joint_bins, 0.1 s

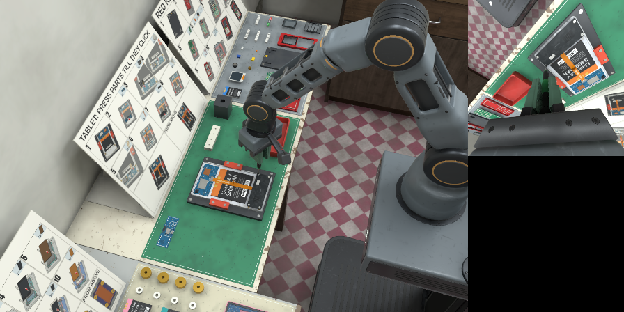R joints 1 28 114 0 37 -150, 472 -10 110, 0 0 -100, 53 85 0, 13. Torso joints 522. Base. Camera 294 742 1121, 19 -57 -80, -96 -29 -1

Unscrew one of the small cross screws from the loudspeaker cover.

128 127 128 127 129 150 19 128 128 128 128
